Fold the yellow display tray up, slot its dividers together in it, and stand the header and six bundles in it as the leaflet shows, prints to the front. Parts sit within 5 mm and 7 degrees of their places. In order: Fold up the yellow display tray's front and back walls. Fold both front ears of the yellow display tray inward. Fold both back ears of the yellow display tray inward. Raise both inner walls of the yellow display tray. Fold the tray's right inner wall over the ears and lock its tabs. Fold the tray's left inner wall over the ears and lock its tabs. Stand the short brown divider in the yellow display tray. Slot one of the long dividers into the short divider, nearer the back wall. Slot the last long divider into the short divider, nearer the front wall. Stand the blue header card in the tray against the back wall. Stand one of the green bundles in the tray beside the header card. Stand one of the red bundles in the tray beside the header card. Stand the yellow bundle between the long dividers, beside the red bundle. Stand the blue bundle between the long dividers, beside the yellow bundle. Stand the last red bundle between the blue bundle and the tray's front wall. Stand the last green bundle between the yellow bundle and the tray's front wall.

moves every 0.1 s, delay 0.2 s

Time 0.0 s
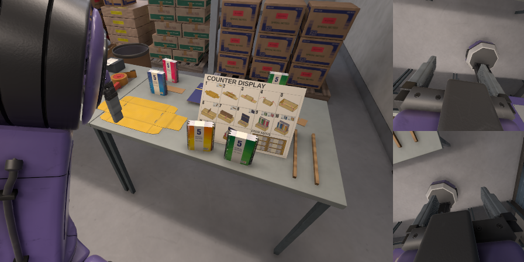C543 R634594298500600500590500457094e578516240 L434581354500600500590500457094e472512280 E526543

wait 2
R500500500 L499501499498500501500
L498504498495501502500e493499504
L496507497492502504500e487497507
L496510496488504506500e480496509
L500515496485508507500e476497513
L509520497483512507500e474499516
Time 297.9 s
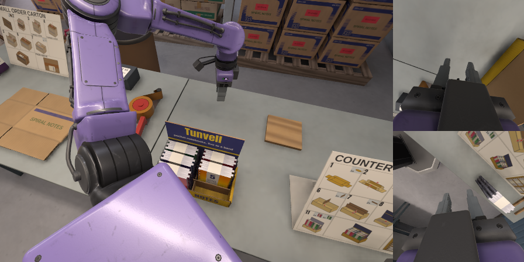C555 R590625240503600502583496556037e609566157 L522625377500600500498500400037e451539345 E552555

hold
R514500500501493503523
R530500499501486507500
R546500499503480510500
R554500498504476512500
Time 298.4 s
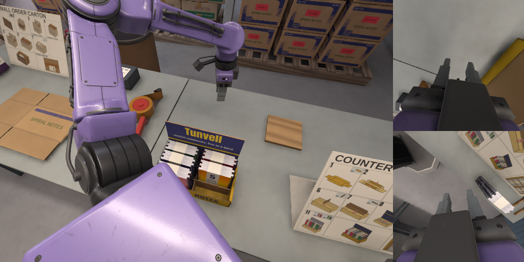C555 R591625240503600503582496557041e609566157 L522625377500600500498500400037e451539345 E552555

R558500498505474512500
R559500498506473512500
R559500498508473512500
R559499498509474511500
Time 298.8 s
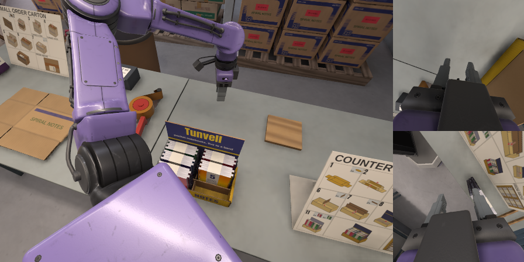C555 R607625240489599505565503576060e607568154 L522625377500600500498500400037e450539345 E552555

R555499498509476510500e509507518
R548499499509479509500
R532500500506486506500
R517500500
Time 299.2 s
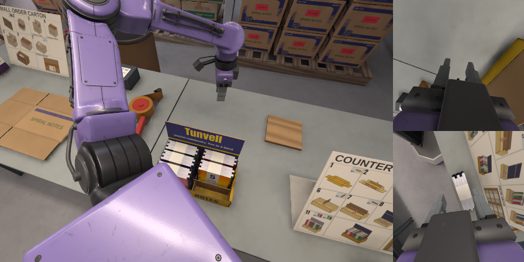C555 R627625239473596508539503592060e609570157 L522625377500600500498500400037e450539345 E552555

R505500500501497500500
hold
hold
hold
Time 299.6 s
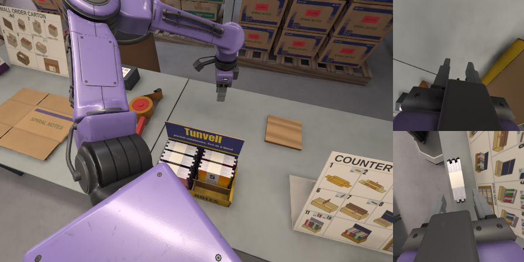C555 R635625239466594509527500596060e611571162 L522625377500600500498500400037e450539345 E552555

R497510501
R493519502
R490526503
R490527503
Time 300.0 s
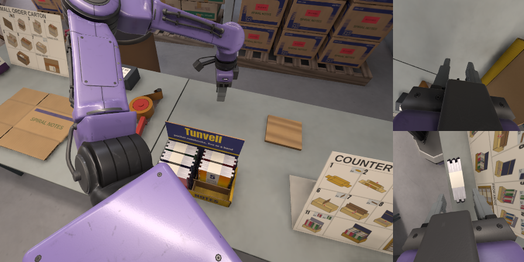C555 R635625239467594509527500596060e611571162 L522625377500600500498500400037e451539345 E552555

R491524502
R493520502
R496512501
hold
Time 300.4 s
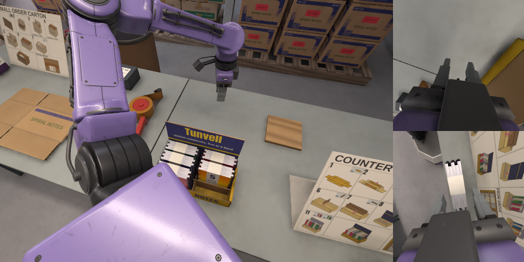C555 R632634240467594509527500596060e611574161 L522625377500600500498500400037e451539345 E552555

hold
hold
R500500500500501500460
R500500500500501500460
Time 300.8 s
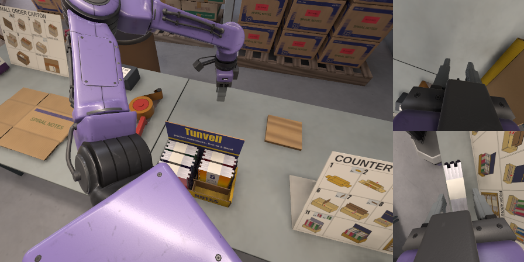C555 R631637241467594509527500596060e611574161 L522625377500600500498500400037e451539345 E552555

R500500500500500500460
R500500500500500500490
R500500500500500500490
R500500500500500500490
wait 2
R500498500
R499488500
R495477502
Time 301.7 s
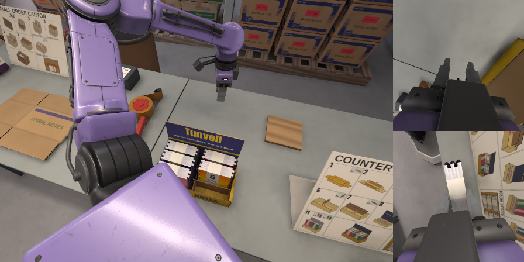C555 R631637241467594510527500596034e611574161 L522625377500600500498500400037e451539345 E552555

R480471509
R463472517501500500500
R447476524502500499500e500496500
R440479527
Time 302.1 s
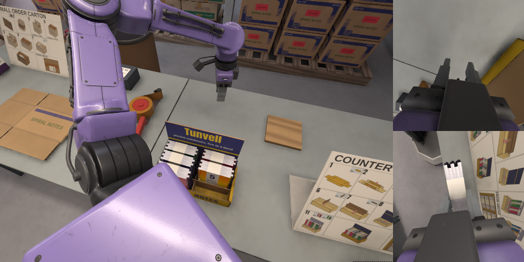C555 R627631242467594510527500596034e610572161 L522625377500600500498500400037e450539345 E552555

R437481528503500500500
R436481529
R435482529503500500500
R435482529503500500500e506492521
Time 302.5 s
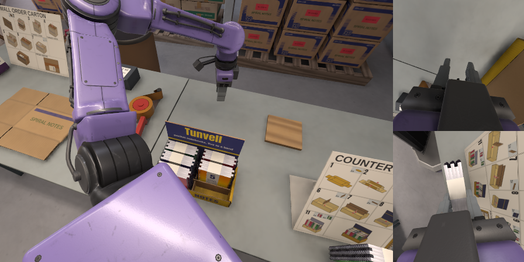C555 R608624251469594512527497596034e611570161 L522625377500600500498500400037e450539345 E552555

R435483529503500500500e507492526
R435484529503500500500e507491532
R434486529e508491537
R434489529503500500500
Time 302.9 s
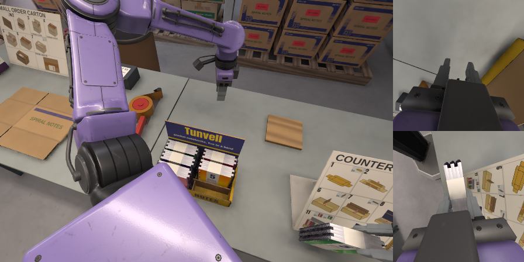C555 R587618260469594515528494596034e612567167 L522624377500600500498500400037e450539345 E552555

R434491530
R434493530503500500500
R433495530503500500500e498488557
R433497530503500500500e493489561
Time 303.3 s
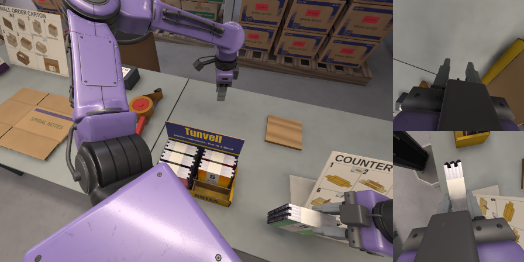C555 R565615270470594517528491596034e615564181 L522625377500600500498500400037e450539345 E552555

R433498530503500500500e488489564
R433498531503500500500e482489566
R433498531503500500500
R433499530503500500500
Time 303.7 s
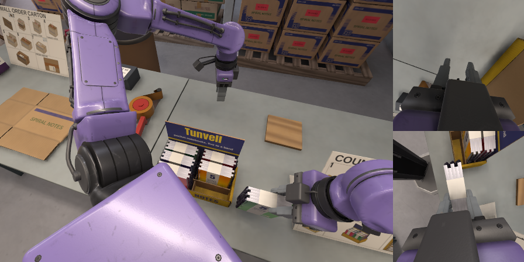C555 R543614279471594520528489595034e613560201 L522625377500600500498500400037e451539345 E552555

R438499528503500500500e468488557
R445499524503500500500e468491549
R462498517
R480498509
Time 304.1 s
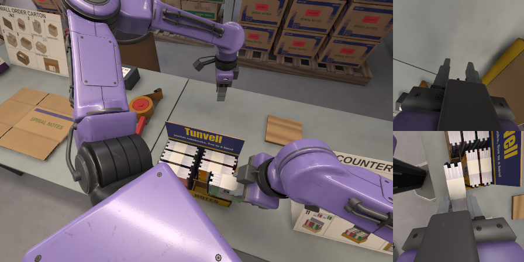C555 R522614289472593522527486595034e604555222 L522625377500600500498500400037e451539345 E552555

hold
hold
hold
hold
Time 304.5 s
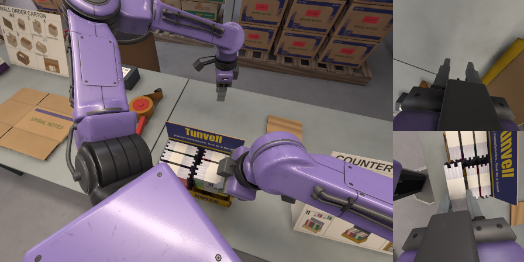C555 R515614292472593523527485595034e598554230 L522625377500600500498500400037e451539345 E552555

R496505502
R493511502
R493515502
R495514500500500499500
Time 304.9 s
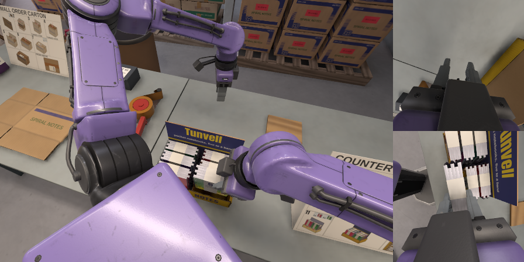C555 R514615292471593523527485595034e598554230 L522625377500600500498500400037e451539345 E552555

R499510497
R501505494
R501502494500500499500
R500501496500500498500
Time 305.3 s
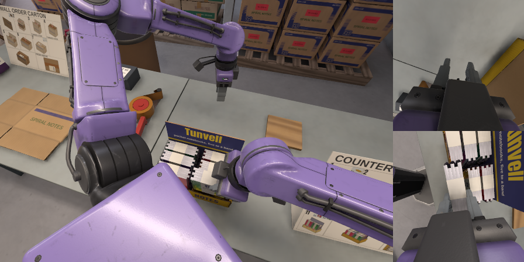C555 R513620292472593523527485595034e596555232 L522625377500600500498500400037e451539345 E552555

R498503499499500497500e494499506
R497504501499500497500
R498506503498500499500
R500507503
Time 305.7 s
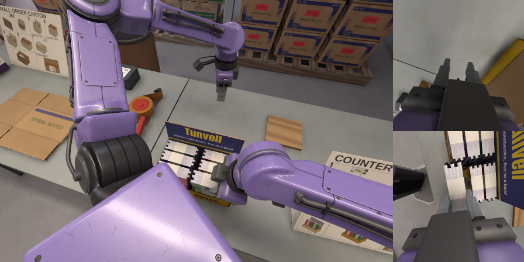C555 R513621291474594523527484595034e596554233 L522625377500600500498500400037e450539345 E552555

R502508503497500502500
R503509503497500502500
R503510504497500503500
R503511503497500503500
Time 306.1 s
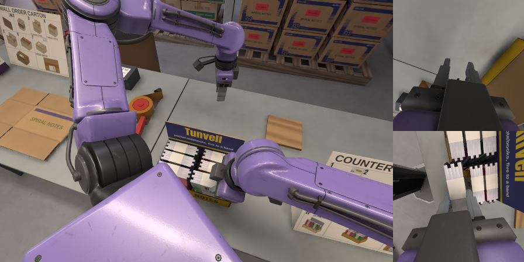C555 R513623293475595520527487595034e595556234 L522625377500600500498500400037e451539345 E552555

R504512503497500504500
R505514503497500505500
R505518503497500504500e504519500
R503521503497500503500e502520502
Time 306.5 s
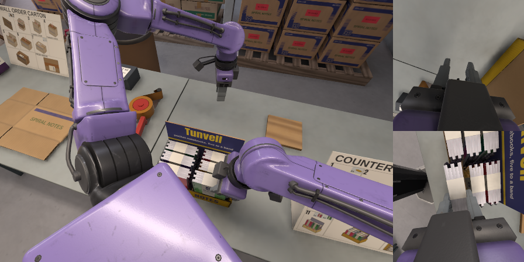C555 R514627294471594517528491596034e596559235 L522625377500600500498500400037e451539345 E552555

R502520503e500517503
R500517502498500501500
R500510501
R500504500
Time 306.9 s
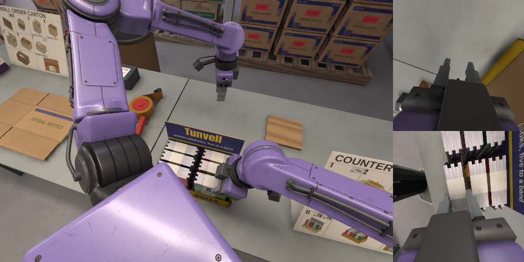C555 R515634295468594514528495596034e596565235 L522625377500600500498500400037e450539345 E552555

hold
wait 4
R501500499
hold
hold
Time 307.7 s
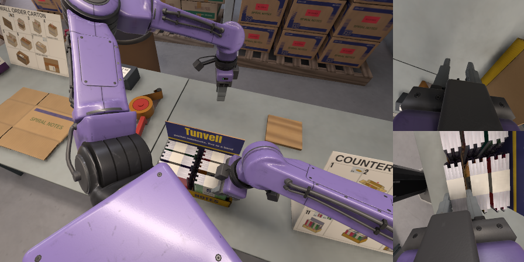C555 R515636295468594513528496596034e596567236 L522625377500600500498500400037e451539345 E552555

hold
R500501500500500500510
R500501500500500500503
hold
hold
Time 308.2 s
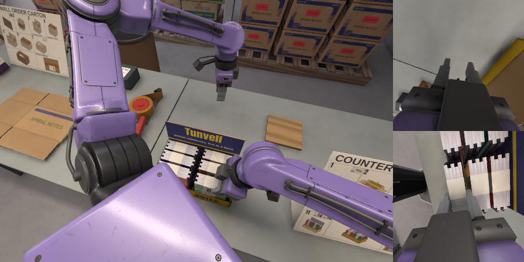C555 R515636295468594513528496596043e596567236 L522625377500600500498500400037e451539345 E552555

hold
hold
R501497499
R503492498
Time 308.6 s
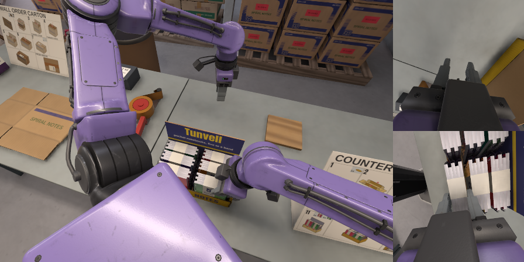C555 R515636295468594513528496596037e596567236 L522625377500600500498500400037e451539345 E552555

R505486498
R506483497
R507478497
R509471495e506487490
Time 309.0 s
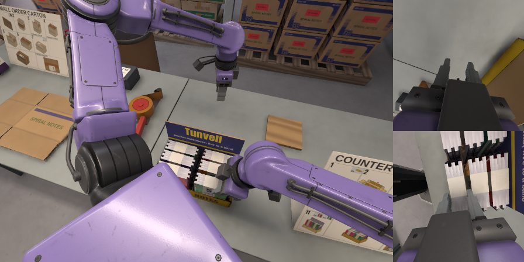C555 R516634295468594513528496596037e597566235 L522625377500600500498500400037e451539345 E552555

R508463492e507482487
R504455486e506477485
R499453481e504473485
R495454479e502473486
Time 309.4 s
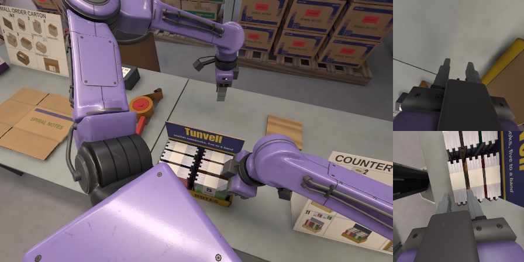C555 R518626293468594513528496596037e599562231 L522625377500600500498500400037e451539345 E552555

R495464482e501479489
R496478489
hold
hold
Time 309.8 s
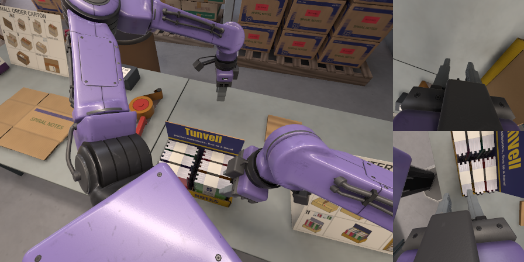C555 R518611287468594514528496596037e600553227 L522625377500600500498500400037e451539345 E552555

hold
hold
R510495496500500500540 L500483500500500500540
R520490493500500500540 L500466500500500500540
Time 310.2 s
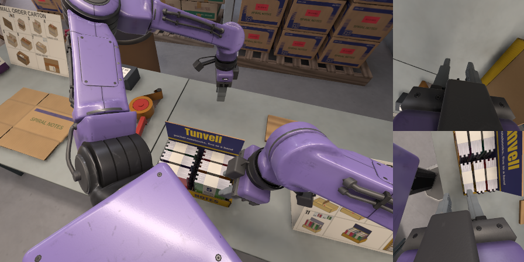C555 R517608286468594513528496596037e600552226 L522625377500600500498500400037e451539345 E552555

R531484490500500500540 L500451500500500500540
R536481487e516499468 L500450498500500500522e494485489
R536481487e515500468 L500464498e496491492
R532483489e512501472 L500481499
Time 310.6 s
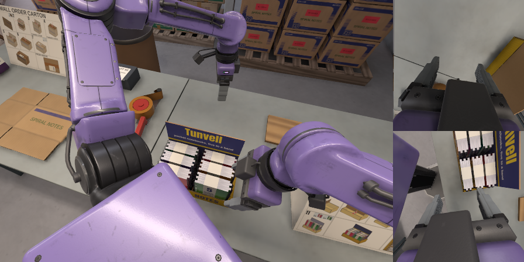C555 R522606285468594513528496596091e603551221 L522617377500600500498500400081e449536343 E552555

R521489494
R511494497
hold
hold
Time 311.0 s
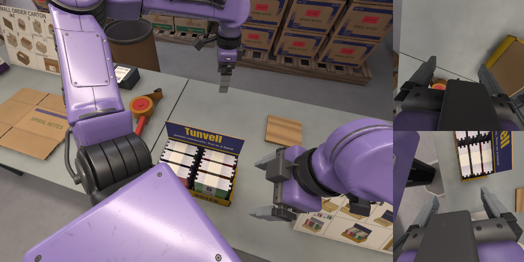C555 R533600281467594514528496596094e607551212 L522607377500600500498500400094e448533341 E552555

hold
R500500500
hold
hold
hold
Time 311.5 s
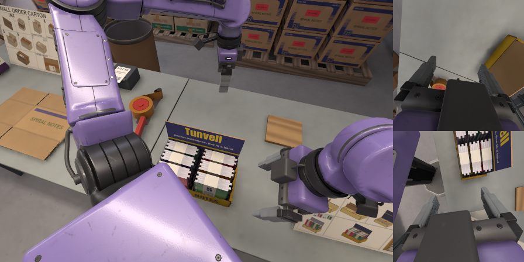C555 R534599281468594513528496596094e608551211 L522607377500600500498500400094e448533341 E552555

hold
hold
hold
hold
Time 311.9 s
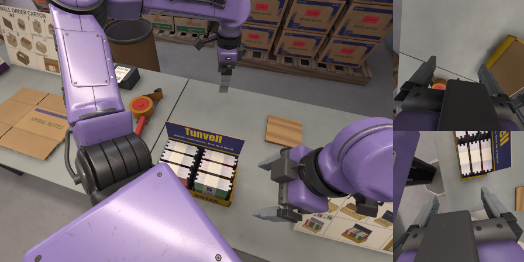C555 R534599281468594513528496596094e608551211 L522607377500600500498500400094e448533341 E552555

hold
hold
hold
hold
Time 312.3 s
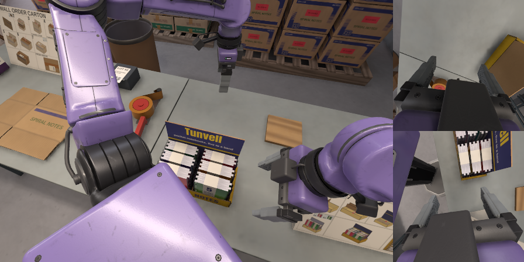C555 R534599281468594513528496596094e608551211 L522607377500600500498500400094e448533341 E552555

done
